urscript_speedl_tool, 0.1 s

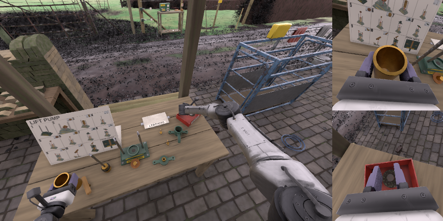R 223 695 654, 57 57 59, 72 0 -70, 31. L -453 603 120, -31 32 90, 95 0 32, 58. Base. Camera 1520, 0 74 67, 100 0 0

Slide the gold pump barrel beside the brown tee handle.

speedl(in_tool([0.059, 0.010, -0.178, 0.22, 0.13, -0.16]), a=5) # right
rq_move(171) # right
speedl(in_tool([0.000, 0.000, 0.000, 0.00, 0.00, 0.00]), a=5) # left
rq_move(125) # left
set_base([0.000, 0.000, 0.00])
